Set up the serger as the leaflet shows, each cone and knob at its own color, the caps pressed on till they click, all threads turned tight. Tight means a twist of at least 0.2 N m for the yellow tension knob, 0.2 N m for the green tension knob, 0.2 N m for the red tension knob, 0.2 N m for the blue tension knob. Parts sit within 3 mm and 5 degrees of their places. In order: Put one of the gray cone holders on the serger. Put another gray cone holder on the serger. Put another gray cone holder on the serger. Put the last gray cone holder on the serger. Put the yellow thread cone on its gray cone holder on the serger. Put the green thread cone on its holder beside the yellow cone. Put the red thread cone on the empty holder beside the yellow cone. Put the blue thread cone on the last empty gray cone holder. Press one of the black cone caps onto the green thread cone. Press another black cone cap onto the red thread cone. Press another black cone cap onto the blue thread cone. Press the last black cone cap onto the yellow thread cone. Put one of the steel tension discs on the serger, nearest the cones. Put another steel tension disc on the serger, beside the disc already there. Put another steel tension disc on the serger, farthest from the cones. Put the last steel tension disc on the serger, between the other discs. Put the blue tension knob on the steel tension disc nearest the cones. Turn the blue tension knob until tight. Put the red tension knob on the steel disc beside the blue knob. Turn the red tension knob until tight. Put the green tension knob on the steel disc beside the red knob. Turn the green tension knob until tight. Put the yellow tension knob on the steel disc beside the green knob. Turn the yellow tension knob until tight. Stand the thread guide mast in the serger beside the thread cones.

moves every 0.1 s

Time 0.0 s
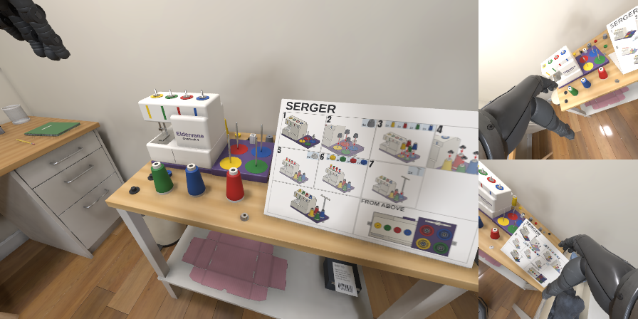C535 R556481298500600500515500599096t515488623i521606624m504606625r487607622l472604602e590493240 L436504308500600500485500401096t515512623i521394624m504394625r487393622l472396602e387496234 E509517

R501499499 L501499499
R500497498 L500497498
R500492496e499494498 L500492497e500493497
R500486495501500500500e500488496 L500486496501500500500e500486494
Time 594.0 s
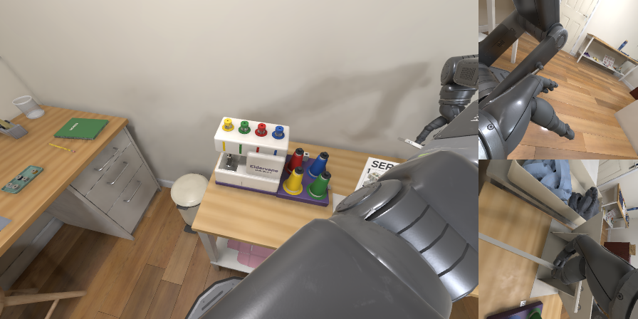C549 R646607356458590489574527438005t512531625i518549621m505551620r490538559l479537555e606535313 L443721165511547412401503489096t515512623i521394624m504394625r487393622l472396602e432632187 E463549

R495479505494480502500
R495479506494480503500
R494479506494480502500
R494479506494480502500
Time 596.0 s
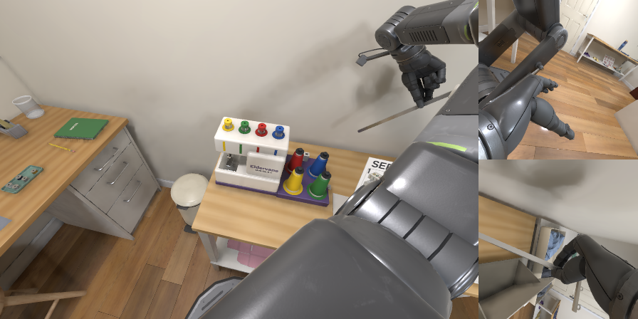C549 R631578371530567432583517554005t512531625i518549621m505551620r490538559l479537555e594515316 L443721164511547412401503489096t515512623i521394624m504394625r487393622l472396602e432632187 E463549

R481499513496480495500
R480500511496480495500
R480500511497481495500
R480500510497480494500
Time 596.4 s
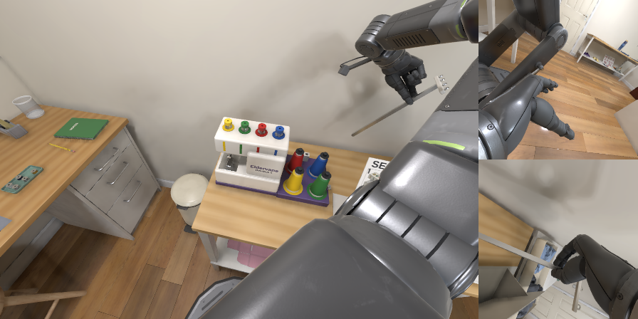C549 R624578376552561440566515573005t512531625i518549621m505551620r490538559l479537555e591511316 L443721164511547412401503489096t515512623i521394624m504394625r487393622l472396602e433632187 E463549

R480499510498480494500
R479499509498480494500
R482499507498485495500
R490499503499492497500
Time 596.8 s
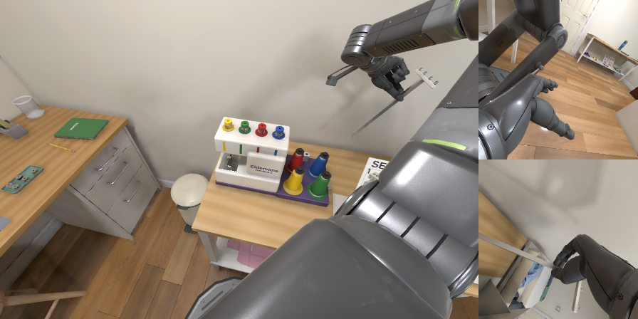C549 R618578380570554453548513587005t512531625i518549621m505551620r490538559l479537555e589507315 L443721164511547412401503489096t515512623i521394624m504394625r487393622l472396602e433632187 E463549

R496500501
hold
R499499500
R497499500500499500500
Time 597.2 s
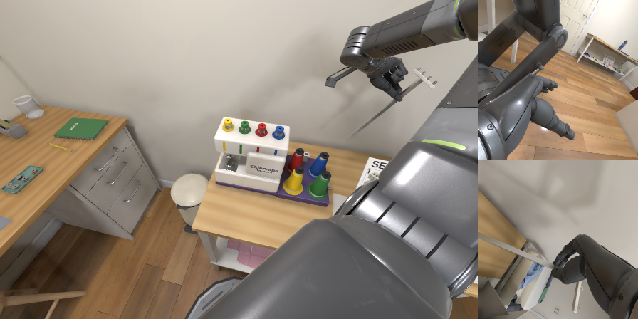C549 R618578380570554454547513587005t512531625i518549621m505551620r490538559l479537555e589507315 L443721164511547412401503489096t515512623i521394624m504394625r487393622l472396602e433632187 E463549

R491499502499492498500
R483499505499485495500
R478499506499481493500e492489497
R477500505499480493500
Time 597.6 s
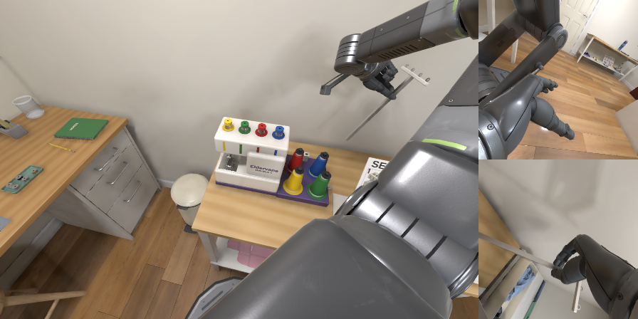C549 R613578382581549468530511595005t512531625i518549621m505551620r490538559l479537555e587505314 L443721164511547412401503489096t515512623i521394624m504394625r487393622l472396602e433632187 E463549

R477500504500480493500
R477500504500480494500
R478500503501480494500
R477500502501480494500
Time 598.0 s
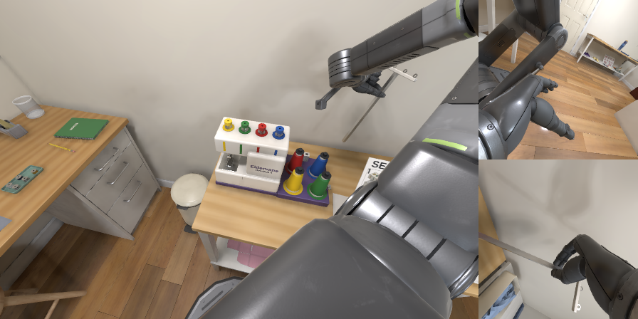C549 R605578384591541492504509599005t512531625i518549621m505551620r490538559l479537555e586501312 L443721164511547412401502489096t515512623i521394624m504394625r487393622l472396602e433632187 E463549

R476500500501480493500
R476500500502480493500
R476500500502480494500
R476500499503480494500e500496495
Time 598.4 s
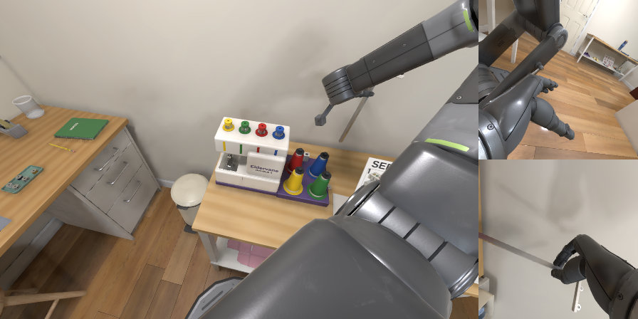C549 R596578385592533518478508597005t512531625i518549621m505551620r490538559l479537555e586500310 L443721164511547412401503489096t515512623i521394624m504394625r487393622l472396602e433632187 E463549

R476500498503480494500
R476501497504480494500
R475501497504480495500
R475503497504480495500
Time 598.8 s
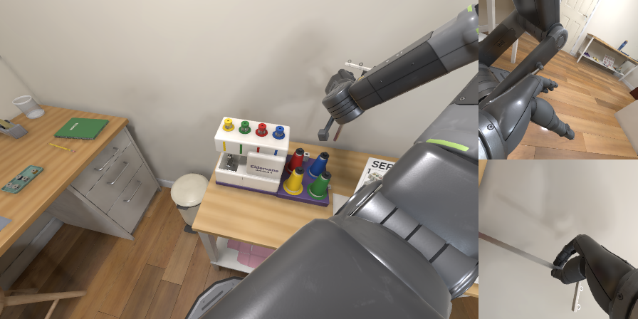C549 R587578385586525544453505588005t512531625i518549621m505551620r490538559l479537555e587500309 L444721165511547412401503489096t515512623i521394624m504394625r487393622l472396602e433632187 E463549

R475505497504480495500
R475507497505480495500e506507503
R475509497505480496500
R476513498505480496500
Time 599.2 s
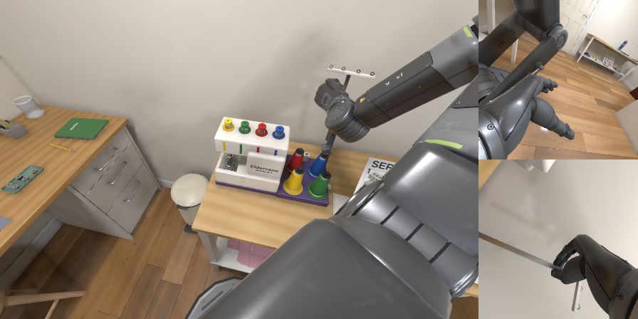C549 R577581385572516567431504573005t512531625i518549621m505551620r490538559l479537555e590503310 L443721165511547412401503489096t515512623i521394624m504394625r487393622l472396602e433632187 E463549

R478517498506480496500
R481522498506480496500
R486528499507479497500e509528516
R490531499506480498500
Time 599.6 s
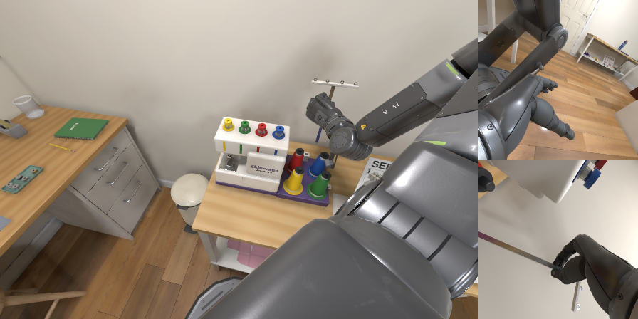C549 R570590385552507585414502552005t512531625i518549621m505551620r490538559l479537555e594512314 L443721165511547412401503489096t515512623i521394624m504394625r487393622l472396602e433632187 E463549

R494529499504485498500
R497522499503491499500
R498512500
hold
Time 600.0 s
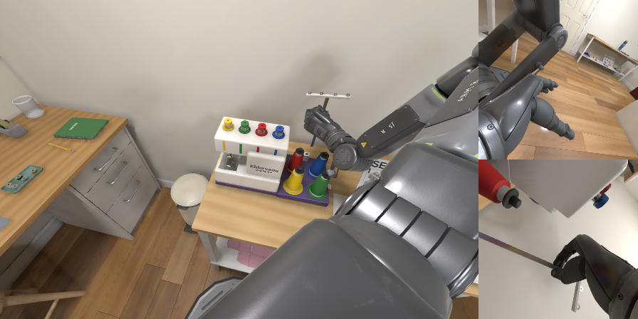C549 R569598385542503591409501542005t512531625i518549621m505551620r490538559l479537555e596521318 L443721164511547412401502489096t515512623i521394624m504394625r487393622l472396602e433632187 E463549

R498500500
hold
hold
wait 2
R499499500498499501500
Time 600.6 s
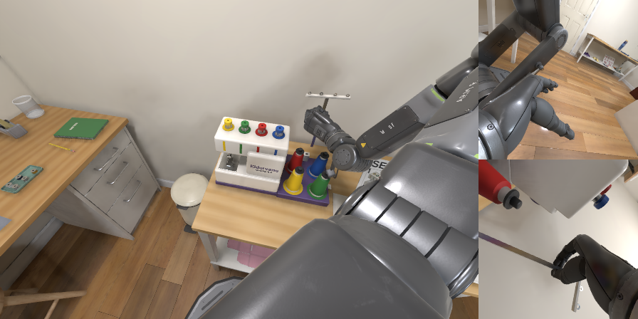C549 R569598385542504591409501542005t512531625i518549621m505551620r490538559l479537555e597522318 L443721164511547412401502489096t515512623i521394624m504394625r487393622l472396602e433632187 E463549

R499500500497499502500
R500500499497499503500
R500501499497499503500
R500501499497499504500
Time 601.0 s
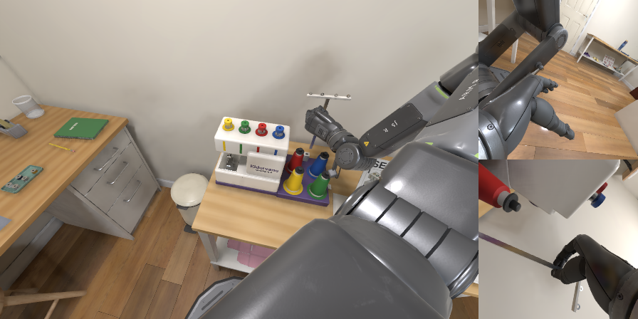C549 R569599384540509591408499540005t512531625i518549621m505551620r490538559l479537555e596520318 L443721165511547412401503489096t515512623i521394624m504394625r487393622l472396602e433632187 E463549

R500501500496499504500
R500501500496499504500
R500501500497499503500
R500501499497499503500
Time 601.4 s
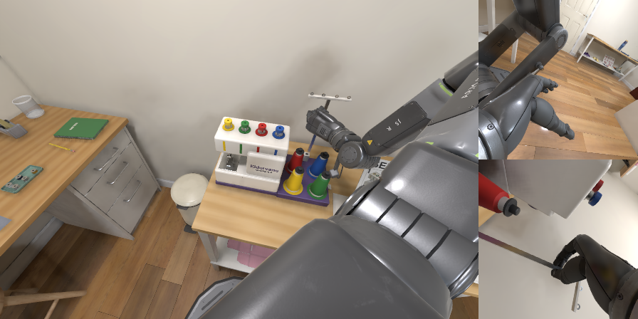C549 R570600384538515591408496539005t512531625i518549621m505551620r490538559l479537555e596518317 L443721165511547412401503489096t515512623i521394624m504394625r487393622l472396602e433632187 E463549

R500500499497499503500
R499500500
hold
hold
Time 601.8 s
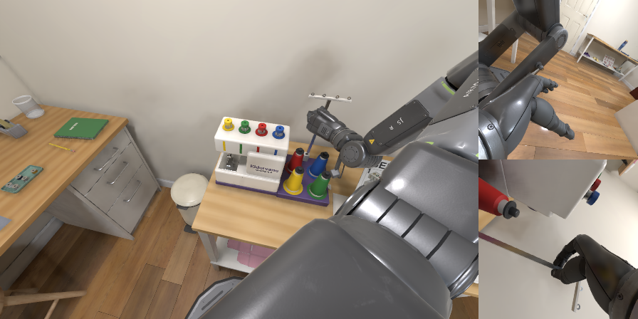C549 R570601384537518591408495539005t512531625i518549621m505551620r490538559l479537555e596517316 L443721165511547412401503489096t515512623i521394624m504394625r487393622l472396602e433632187 E463549

R499499500
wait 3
R498499499499500501500
hold
R498499499499500501500
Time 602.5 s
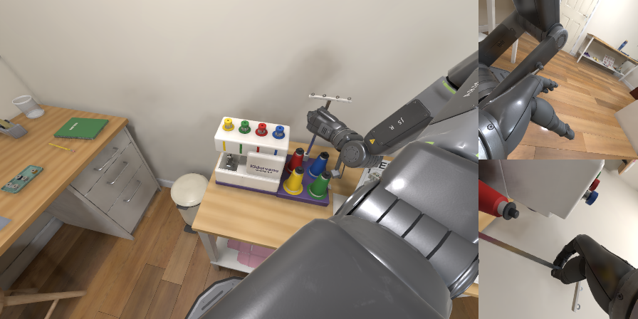C549 R570601383537520591408494539005t512531625i518549621m505551620r490538559l479537555e596517316 L443721164511547412401503489096t515512623i521394624m504394625r487393622l472396602e433632187 E463549

hold
hold
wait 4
R499499501
R499499502501500499500
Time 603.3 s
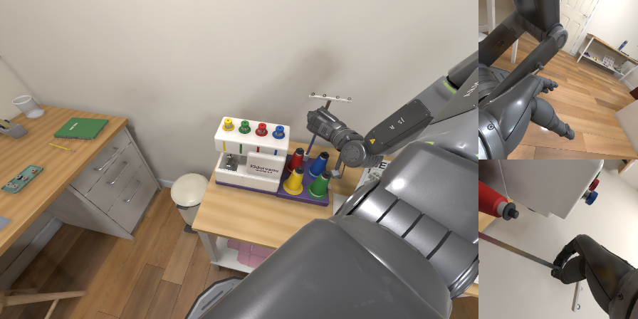C549 R570601384537520591408494539005t512531625i518549621m505551620r490538559l479537555e595517316 L443721165511547412401503489096t515512623i521394624m504394625r487393622l472396602e433632187 E463549

hold
hold
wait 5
R498500500
R498501500
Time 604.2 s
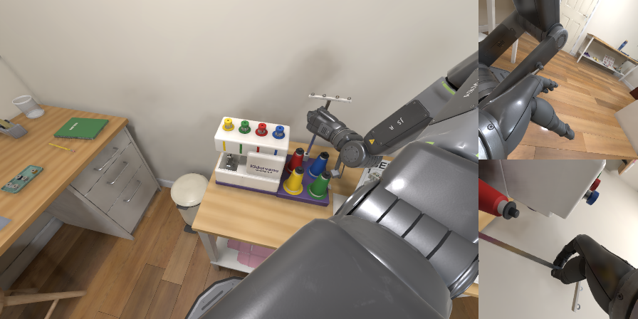C549 R570601384537519591408494539005t512531625i518549621m505551620r490538559l479537555e596517316 L443721164511547412401503489096t515512623i521394624m504394625r487393622l472396602e433632187 E463549

R498502500
R499502500
R499503500
R499504500
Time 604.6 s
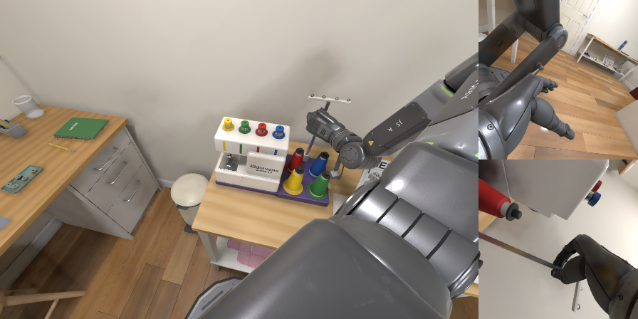C549 R570602384537519591408494539005t512531625i518549621m505551620r490538559l479537555e596518317 L443721165511547412401503489096t515512623i521394624m504394625r487393622l472396602e433632187 E463549

R498505500
R498504500
hold
R499500500
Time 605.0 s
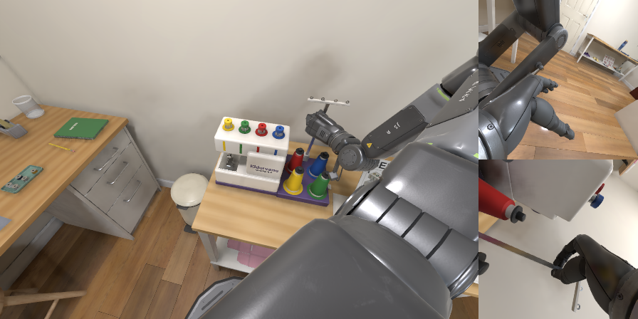C549 R570604384537519591408494539005t512531625i518549621m505551620r490538559l479537555e597521317 L443721164511547412401503489096t515512623i521394624m504394625r487393622l472396602e433632187 E463549

hold
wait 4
R498503501t502502500i501496498m500498499
R498506501
R499510500
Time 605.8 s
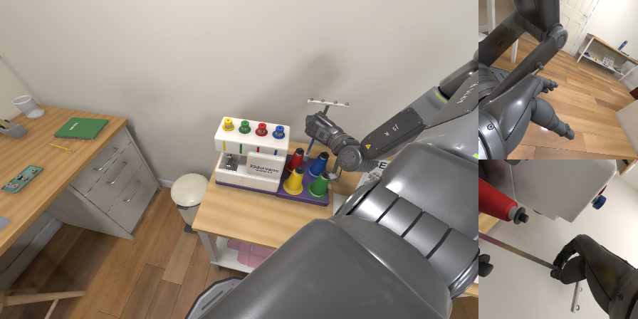C549 R570606384537519591408494539006t512528626i518549620m505551620r490538559l479537555e597522318 L443721165511547412401503489096t515512623i521394624m504394625r487393622l472396602e433632187 E463549

R499511500m500499500
R499512500i500497499
R498510500t501502500i500499500
R498508500
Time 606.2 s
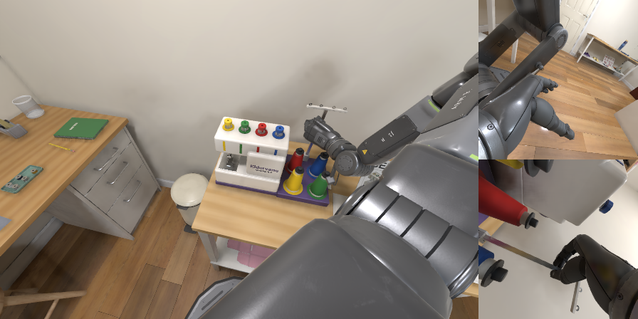C549 R570610384537519591408494539007t512527626i518549621m505550620r490538559l479537555e599527318 L443721164511547412401503489096t515512623i521394624m504394625r487393622l472396602e433632187 E463549

R498506500
hold
hold
Rt501502500
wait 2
Ri500499500
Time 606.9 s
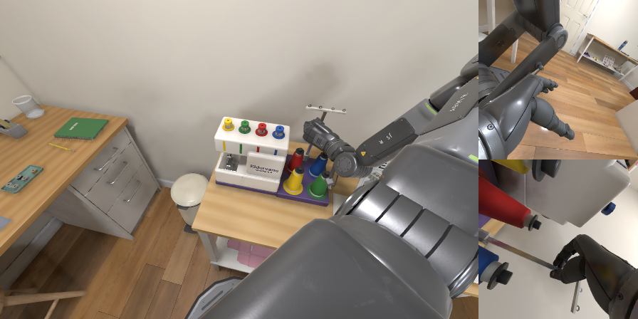C549 R570611384537519591408494539007t512527627i518549621m505550620r490538559l479537555e600529319 L443721165511547412401503489096t515512623i521394624m504394625r487393622l472396602e433632187 E463549

R498499500
R497499500
hold
R498500501
hold
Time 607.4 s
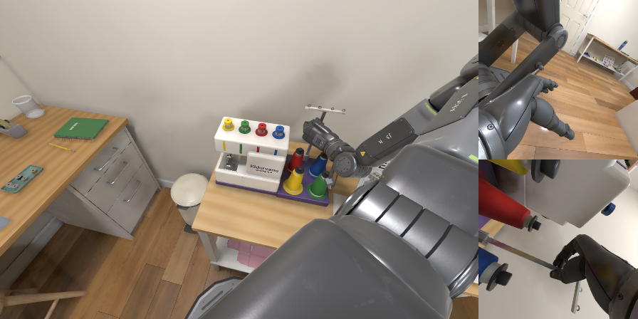C549 R569611384537519591408494539007t513527627i518549621m505550620r490538559l479537555e600529319 L443721165511547412401503489096t515512623i521394624m504394625r487393622l472396602e433632187 E463549

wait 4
R499500500
hold
hold
Rt502499500i500499500
Rt502497500i500499500
Ri500500499
Rt502497500
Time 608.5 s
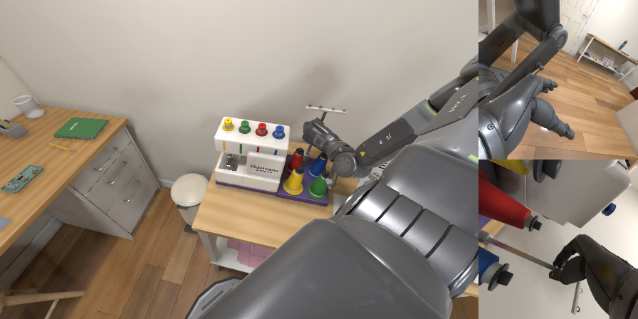C549 R569612384537519591408494539010t514524627i518548621m505550620r490538559l479537555e600529319 L443721165511547412401503489096t515512623i521394624m504394625r487393622l472396602e433632187 E463549

Rt502497500i500501500
hold
Rt501497500i500500501
Rt501497500
hold
Rt501497500
hold
Rt500498500
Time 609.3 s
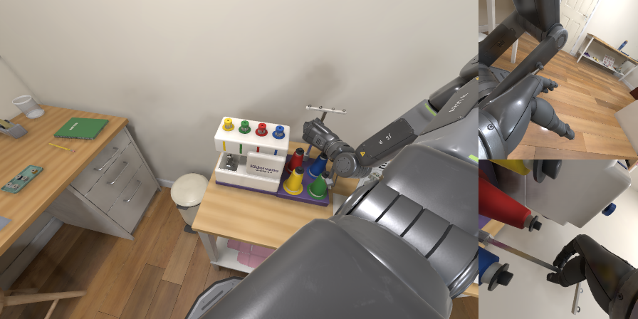C549 R569612384537519591408494539017t517518627i518549621m505550620r490538559l479537555e600529319 L443721164511547412401503489096t515512623i521394624m504394625r487393622l472396602e433632187 E463549

Rt500498500
R498499500t498485498
hold
R497499501
R497499501
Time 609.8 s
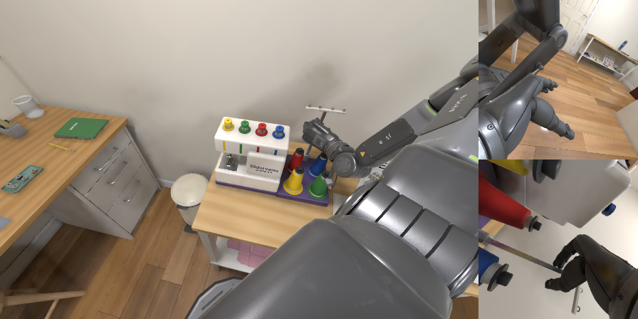C549 R569612384537519591408494539030t515504625i518549621m505550620r490538559l479537555e600529319 L443721164511547412401503489096t515512623i521394624m504394625r487393622l472396602e433632187 E463549

R496499501
hold
R496500499
R496500495
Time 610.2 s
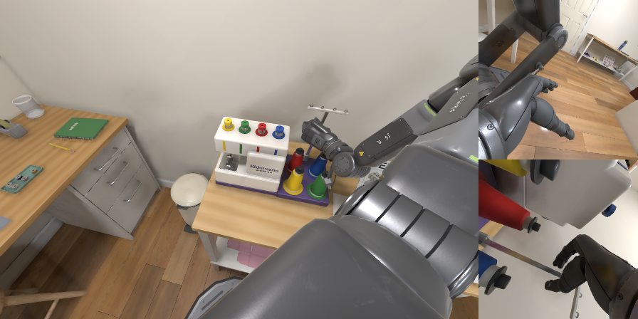C549 R568612384537519591408494539031t515503625i518549621m505550620r490538559l479537555e600530319 L443721164511547412401503489096t515512623i521394624m504394625r487393622l472396602e433632187 E463549

R496499490
R495499484
R495499485
R497499491
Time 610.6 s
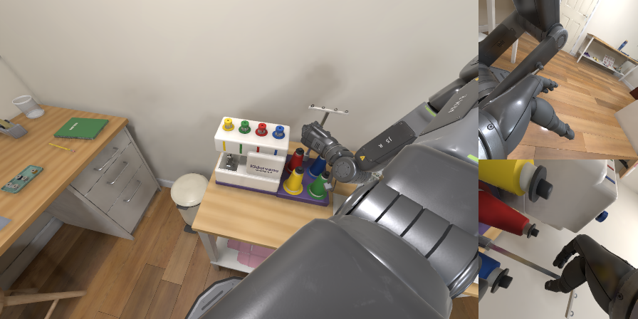C549 R567612379537519591408494539031t515503625i518549621m505550620r490538559l479537555e600530319 L443721165511547412401503489096t515512623i521394624m504394625r487393622l472396602e433632187 E463549

hold
hold
hold
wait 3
R504490500496496500500t500509500i506518504m502517505r500503507l500502505e490476500
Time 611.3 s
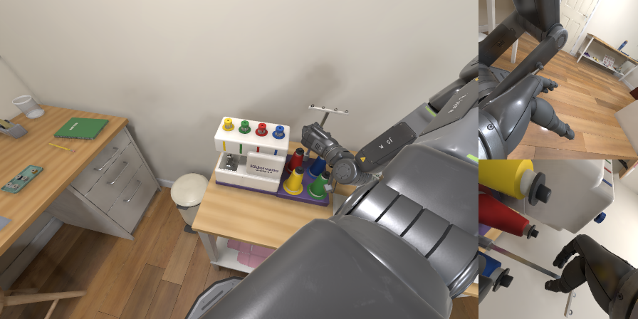C549 R567612378537519591408494539031t515503625i518549621m505550620r490538559l479537555e600529319 L443721165511547412401503489096t515512623i521394624m504394625r487393622l472396602e433632187 E463549

R509480499492492500500t500514500e481454496
R512473498489490499500t500515500e474443492
R512476497489491499500t500513500
R508484498492495499500t500511499
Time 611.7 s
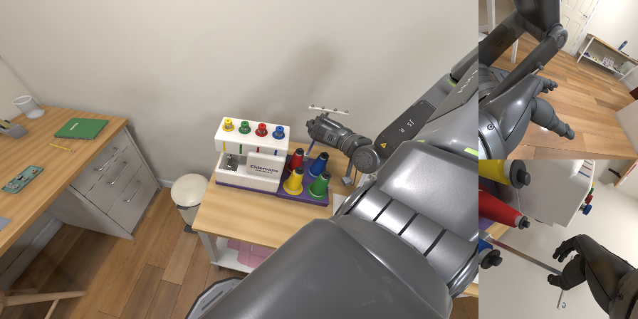C549 R571604377527530592404499528033t515519625i524566625m506566625r490541566l478539559e591511316 L443721165511547412401503489096t515512623i521394624m504394625r487393622l472396602e433632187 E463549

Rt500505499i500499500
R500499500t500510498i499496499m500496499r500500499l500500499
R499499501t500501500i499500500m500499500r499500500l501500500
Rt500504499i500498499m500498499
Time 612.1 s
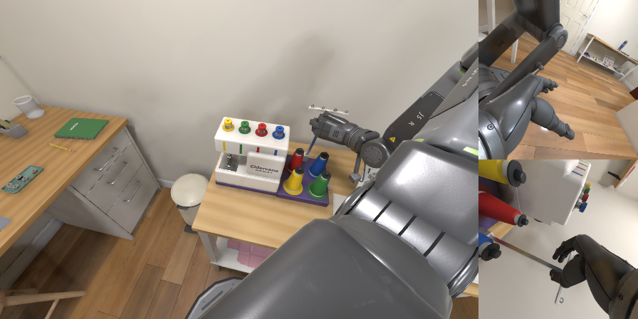C549 R572603377525533591404500527021t515528623i523564625m507564625r490541565l479539559e590508315 L443721165511547412401503489096t515512623i521394624m504394625r487393622l472396602e433632187 E463549

Rt501513497i499494498m499494498r500500498l500500498
Rt500500501i501500500m500501500r500500501l500499500
R498498500t500506499i500498500m500498500r500500499l500500499
Rt499493502i501505502m500505502r500500501l500500501
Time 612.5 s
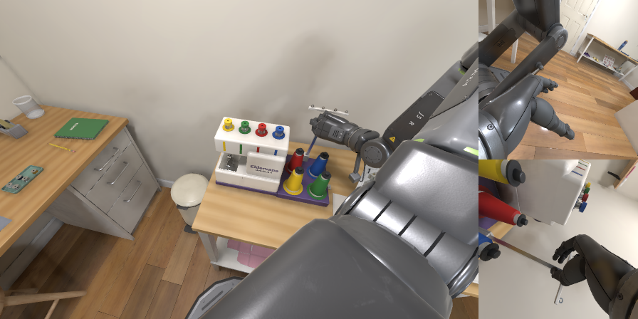C549 R572603377525533591404500527015t515533623i524562624m506563624r490540565l479539559e590508315 L443721165511547412401503489096t515512623i521394624m504394625r487393622l472396602e433632187 E463549

Ri500504501
hold
hold
hold
R499499504
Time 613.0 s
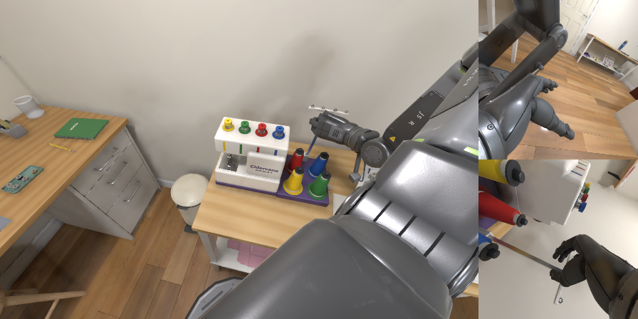C549 R572602377525533591404500527023t515528624i524566625m506566625r490540566l478539559e589508315 L443721165511547412401503489096t515512623i521394624m504394625r487393622l472396602e433632187 E463549

R500499509
R502499514
R503499516
R501499512
